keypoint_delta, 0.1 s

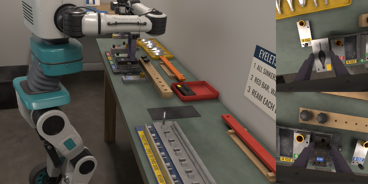R -7 495 1416, 0 100 0, 23 0 -97, 57. L -72 448 1676, 0 100 0, 24 0 -97, 50. Base. Camera 566, 3 44 90, 100 -6 0

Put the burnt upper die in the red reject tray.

R500518500 L500499500498500509503500490 B500500500
